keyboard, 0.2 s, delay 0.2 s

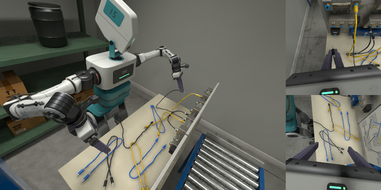R -118 515 348, 32 91 24, 60 0 -80, 128. L 402 560 892, 45 86 -23, -45 0 -89, 12. Base. Camera 764, 8 59 80, 99 -14 0

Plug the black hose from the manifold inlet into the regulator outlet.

L> d18 f44 s13 e1 x12
